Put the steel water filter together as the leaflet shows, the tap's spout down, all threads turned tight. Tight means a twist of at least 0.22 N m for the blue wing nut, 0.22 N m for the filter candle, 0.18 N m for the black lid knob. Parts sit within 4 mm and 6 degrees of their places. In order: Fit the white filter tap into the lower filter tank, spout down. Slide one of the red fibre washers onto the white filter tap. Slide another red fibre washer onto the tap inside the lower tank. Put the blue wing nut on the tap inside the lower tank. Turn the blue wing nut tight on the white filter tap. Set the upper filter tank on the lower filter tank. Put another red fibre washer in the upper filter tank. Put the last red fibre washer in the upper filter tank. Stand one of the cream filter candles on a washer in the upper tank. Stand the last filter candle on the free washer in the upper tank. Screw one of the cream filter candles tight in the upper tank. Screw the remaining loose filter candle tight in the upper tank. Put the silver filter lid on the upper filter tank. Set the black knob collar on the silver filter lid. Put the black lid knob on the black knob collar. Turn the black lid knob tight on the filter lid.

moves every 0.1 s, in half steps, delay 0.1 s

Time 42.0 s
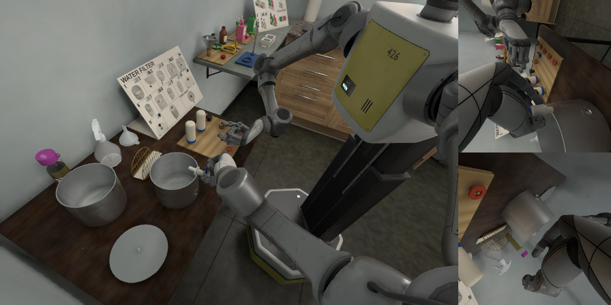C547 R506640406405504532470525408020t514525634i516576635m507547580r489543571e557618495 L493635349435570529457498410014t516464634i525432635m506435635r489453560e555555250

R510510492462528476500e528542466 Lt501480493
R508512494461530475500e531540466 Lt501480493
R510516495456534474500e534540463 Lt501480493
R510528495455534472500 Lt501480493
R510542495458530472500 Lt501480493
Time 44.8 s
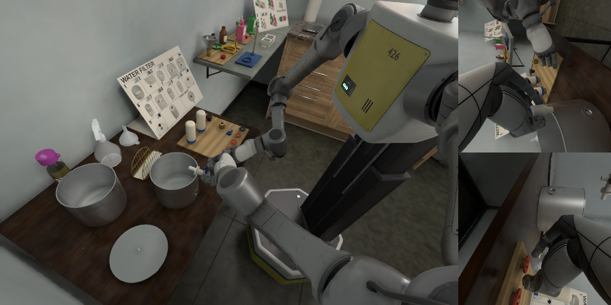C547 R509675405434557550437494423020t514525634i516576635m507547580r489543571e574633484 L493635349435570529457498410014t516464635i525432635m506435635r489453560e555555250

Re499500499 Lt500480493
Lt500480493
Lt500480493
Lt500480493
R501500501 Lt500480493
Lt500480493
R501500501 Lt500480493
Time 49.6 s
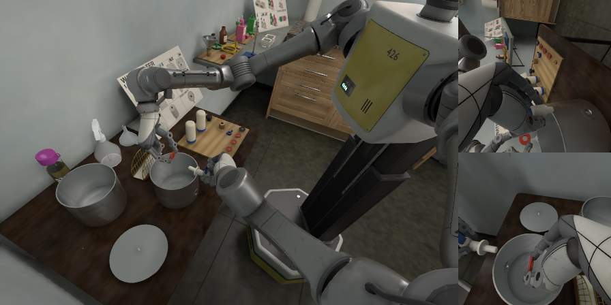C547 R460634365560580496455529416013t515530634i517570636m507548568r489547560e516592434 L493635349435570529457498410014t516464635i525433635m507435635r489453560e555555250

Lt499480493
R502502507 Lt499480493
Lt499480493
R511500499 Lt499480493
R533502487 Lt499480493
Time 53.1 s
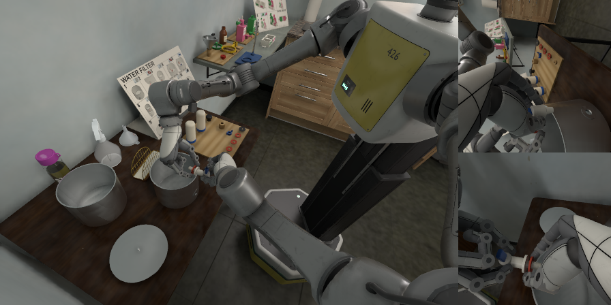C547 R482635354557582496454529416015t515529634i517571636m507548568r489547560e522604442 L493635349435570529457498410015t516465634i525433635m507435635r489453560e555555250

Rt500499500 Lt498480493
Rt500498500i500502500 Lt498480493
Rt499496500i500505500m500499503r500499502 Lt498480493
Rm500499506r500497506 Lt498481493
Rt500498500i500503500m500499506r500497507 Lt498481493
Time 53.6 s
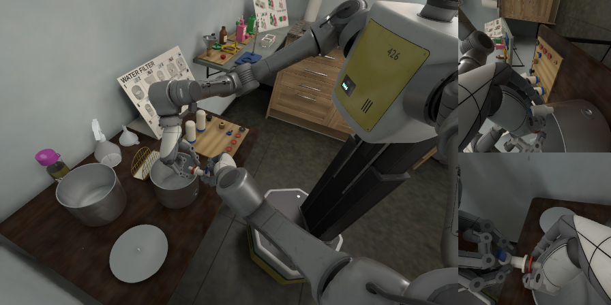C547 R482635354557582496454529416021t514525634i517576636m507547572r489545564e522604442 L493635349435570529457498410014t516465634i525433635m507435635r489453560e555555250

Rm500500507r500498507 Lt498481494
Rm500500506r500499505 Lt498481494
Ri500499500m500500505 Lt498481494
R496490502r500500502 Lt498481493
R489478503m500500502 Lt498481493
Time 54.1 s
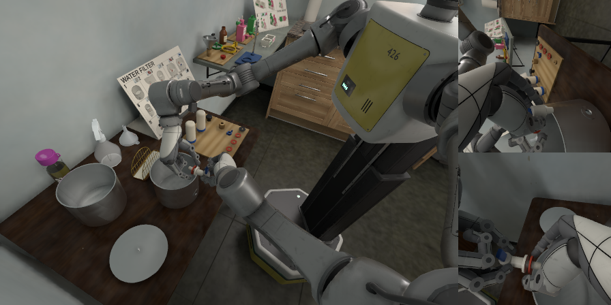C547 R481634354558582496454529416020t514525634i517576636m507547579r489543571e522603442 L493635349435570529457498410014t516465634i525433635m507435635r489453560e555555250

R475466512500500503500 Lt498481493
R464458524502500507500 Lt497481494
R489466544507498522500 Lt497481494
R528488564513494539500 Lt497481494
R563506579518494552500 Lt497481494
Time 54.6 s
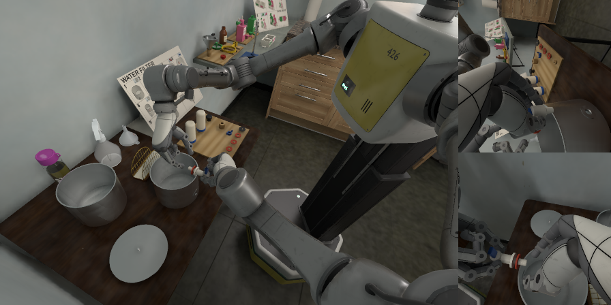C547 R478628363544590501451525417020t514525634i517576636m507547580r489544571e521601450 L493635349435570529457498410015t516465634i525433635m507435635r489453560e555555250

R579512583521494557500 Lt497481493
R584516582521492560500 Lt497481493
R582518583521492560500 L503500500t497481493
R579524583521492557500 L518510492501500501500t497481494i498513495
R577528584521492557500 L542524484503500506500t497481494
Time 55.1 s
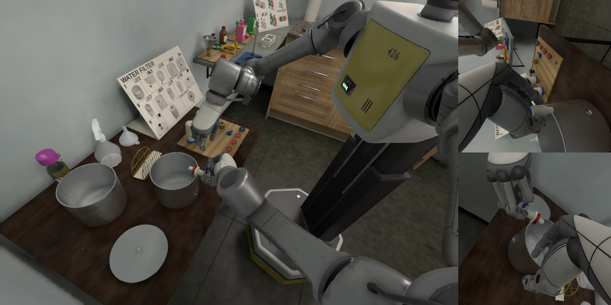C547 R497634387486597521445510417020t514525634i517576636m507547580r489544571e535611475 L496637348435570530457498410014t516465634i525433635m507435635r489453560e557556249

R576534586523492558500 L556550478506502508500t497481494
R570542586524492560500 L554576476506502508500t498479493
R562550589521494560500 L539600484t498477492i498513495m500507497
R556556589521494560500 L520612493t498477492
R550568581519494553500 L500602503498500496500t498476492i498514495m500508497
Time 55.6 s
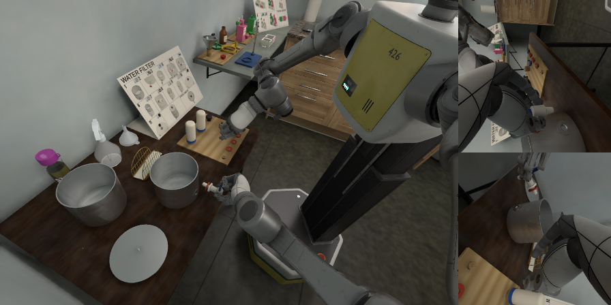C547 R510643408442574534447497415020t514525634i517576636m507547580r489544571e561619498 L505657344432566533456499410014t516465634i525433635m507435635r489453560e570578246

R543580566518494543500e592502559 L488584508495500490500t499473490i498515494m499509496
R527582541511496526500e560502533 L481554509494500489500t499472490i498516494m499510496
R514576518506498511500e530506509 L479530511494500489500t499472489
R504550504 L486510506494498492500t499473489m500510495
R503520500 Lt499473489
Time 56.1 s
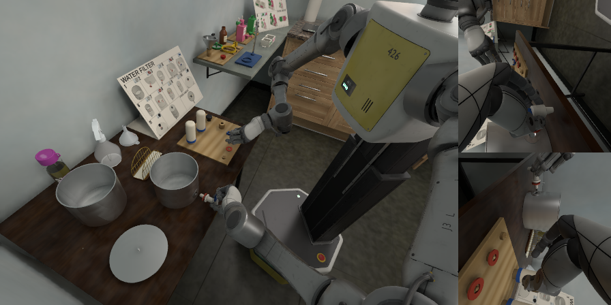C547 R515660417427557537451494413020t514525634i517576636m507547580r489544571e576620505 L501671346438573530456499410014t516464634i526433635m507435635r489453560e562583253

L503498500499500499500t499473489
Lt498479493i498514495m499507497
Lt497482494i498512496m499506498
Lt497481494
Lt497481494
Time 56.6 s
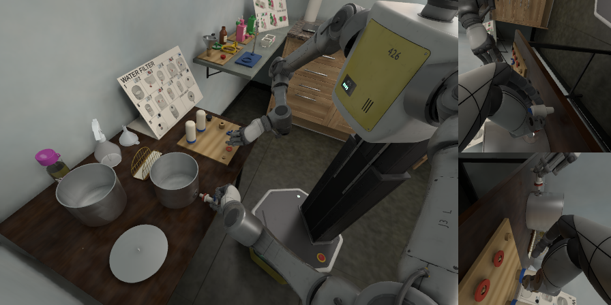C547 R515661417427557537451494413020t514525634i517576636m507547580r489544571e576620505 L501671346439573529456499410014t516465634i526433635m507435635r489453560e561582253

Lt497481494
L501496499t497481494m500506497
Lt497481494
L500498500t498480494
Lt498480493
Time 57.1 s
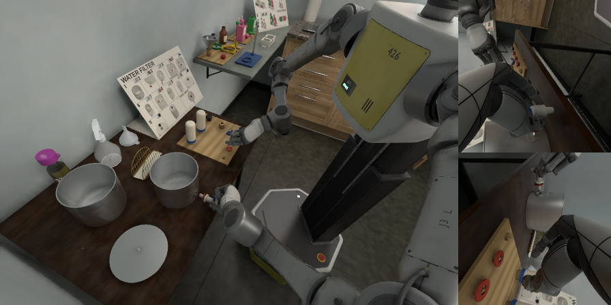C547 R515661417427557537451494413020t514525634i517576636m507547580r489544571e576620505 L501670346439573529456499410014t516465634i526433635m507435635r489453560e561582253

Lt498480493
R503502500 L501498501t498481493
R503510500 L497498503t498481493
R501518501 L492498506503500500500t498481493
R500526500 L489498506t498481494
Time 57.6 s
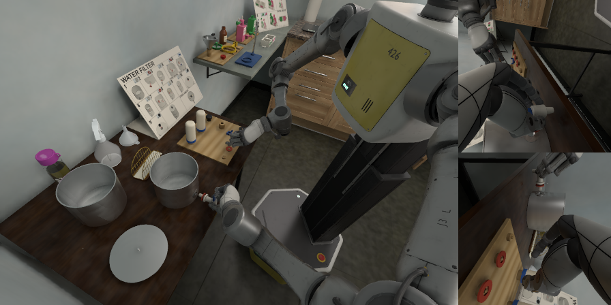C547 R515663417427557537451494413020t514525634i517576636m507547580r489544571e576621505 L499670347439573530456500410014t516465634i526433635m507435635r489453560e561582254

R501530499 L489498506t498481494
R503534500 L490498508t498481494
R503532500 L492498506t498481494
R503526500 L493498505t498481494
R503520500 L493498505t498481494
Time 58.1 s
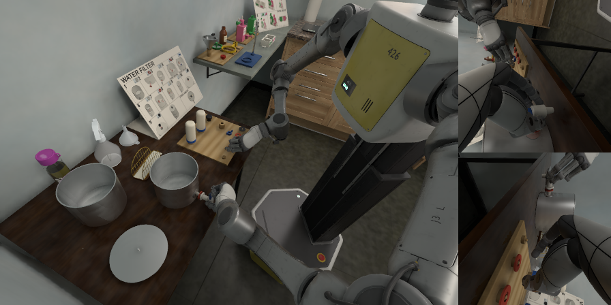C547 R515672417427557538451494413020t514525634i517576636m507547580r489544571e578623503 L497670348439573530456500410014t516465634i526433635m507435635r489453560e558582255

R501516501e494500497 L489498506t498481494
R501512501 L488498508t498481494
R500512503 L486498509t498481494
R501510501 L488498508t498481494
R503506500 L492496506t498481494
